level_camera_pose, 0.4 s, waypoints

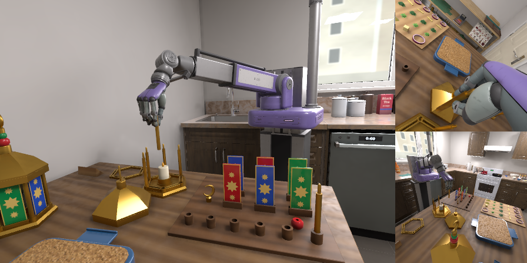R -139 90 686, 0 100 0, -43 0 -90, 1, tips 15 40 121, 21 62 123, 4 51 121, -13 52 119, -28 55 107. Base. Camera 1200, -1 19 98, 100 6 0
R465523422500600500457500410001t500500500i500500500m500500500r500500500l500500500 B500500500

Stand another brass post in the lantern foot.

R465546422500600500457500410000t502508497i500492498
